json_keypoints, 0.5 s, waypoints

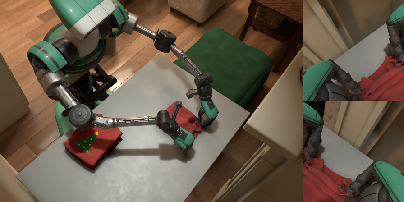R 733 -29 807, -6 21 -98, 99 13 -3, 0, tips 14 39 125, 20 52 126, 4 51 125, -13 47 122, -28 49 109. L 745 102 807, -8 -20 -98, -97 24 3, 0, tips 16 -37 125, 22 -52 126, 9 -51 126, -13 -47 121, -28 -49 110. Base. Camera 899 -602 1952, -30 47 -83, 80 60 5
{"right": {"points": [740.0, -54.1, 924.5, 723.1, -29.9, 807.8, 743.0, -27.2, 807.2], "thumb": [14.4, 38.6, 124.7], "index": [19.8, 52.0, 125.9], "middle": [4.0, 50.8, 125.4], "ring": [-12.8, 46.6, 121.7], "little": [-27.5, 49.2, 109.3]}, "left": {"points": [754.2, 126.0, 924.3, 734.9, 104.1, 807.4, 754.3, 99.3, 806.9], "thumb": [16.2, -36.9, 125.2], "index": [22.1, -52.0, 126.2], "middle": [8.6, -50.8, 126.2], "ring": [-12.7, -47.4, 121.3], "little": [-27.6, -49.4, 109.5]}, "base": [0.0, 0.0, 0.000]}

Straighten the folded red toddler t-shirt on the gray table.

{"right": {"points": [736.9, -53.5, 933.0, 720.0, -29.2, 816.2, 739.8, -26.6, 815.7], "thumb": [19.8, 75.8, 104.9], "index": [18.2, 29.2, 115.0], "middle": [4.7, 41.1, 119.9], "ring": [-12.7, 47.3, 121.7], "little": [-27.3, 49.3, 109.3]}, "left": {"points": [751.4, 126.1, 933.8, 732.1, 104.1, 817.0, 751.5, 99.4, 816.4], "thumb": [19.9, -76.4, 104.3], "index": [18.7, -29.6, 115.0], "middle": [4.6, -38.2, 119.1], "ring": [-12.7, -47.6, 121.3], "little": [-27.5, -49.3, 109.5]}}
